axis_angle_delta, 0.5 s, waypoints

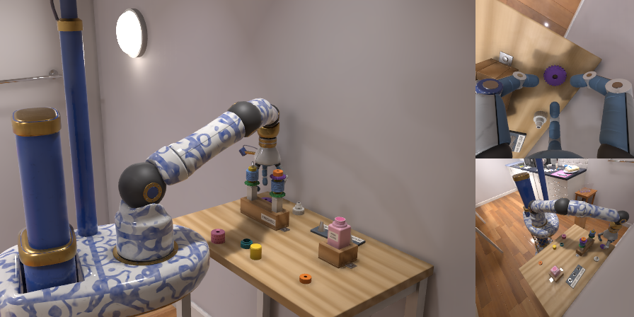R 553 362 51, -1 0 -100, 98 21 0, 54, tips 0 -35 137, 30 17 137, -30 17 137. Base. Camera -187 -1230 725, 35 88 -31, 93 -37 0

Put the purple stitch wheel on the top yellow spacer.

position: 0.1 0.1 -4.8; rotation: 0.67 -0.74 0.06 0.7; thumb: 0.0 0.1 -0.1; index: 0.0 0.0 0.0; middle: 0.0 0.0 0.0
